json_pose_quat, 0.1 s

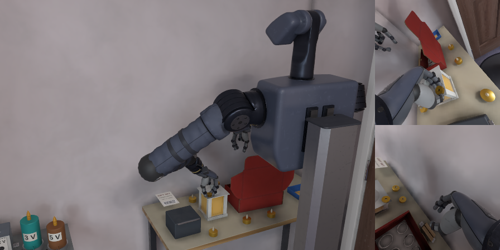R 555 -85 1040, 0 0 -100, 91 42 0, 29, tips 15 25 125, 24 69 126, 6 69 125, -10 40 66, -21 39 60. L 409 143 915, 0 1 -100, -20 98 1, 16, tips 15 -31 124, 24 -62 125, 6 -62 125, -10 -43 56, -22 -42 51. Camera -879 737 1721, 88 -34 -33, -36 -93 0
{"right": {"position": [0.555, -0.085, 1.040], "rotation": [0.001, -0.538, -0.843, 0.000], "gripper": 0.029, "thumb": [0.015, 0.025, 0.125], "index": [0.024, 0.069, 0.126], "middle": [0.006, 0.069, 0.125], "ring": [-0.010, 0.040, 0.066], "little": [-0.021, 0.039, 0.060]}, "left": {"position": [0.409, 0.143, 0.915], "rotation": [0.003, -0.099, 0.995, 0.006], "gripper": 0.016, "thumb": [0.015, -0.031, 0.124], "index": [0.024, -0.062, 0.125], "middle": [0.006, -0.062, 0.125], "ring": [-0.010, -0.043, 0.056], "little": [-0.022, -0.042, 0.051]}}

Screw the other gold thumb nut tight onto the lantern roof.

{"right": {"position": [0.555, -0.084, 1.040]}, "left": {"position": [0.410, 0.144, 0.916], "rotation": [0.000, 0.132, 0.991, 0.003], "gripper": 0.001, "thumb": [0.018, -0.050, 0.118], "index": [0.022, -0.050, 0.121], "middle": [0.006, -0.056, 0.122], "little": [-0.021, -0.042, 0.051]}}
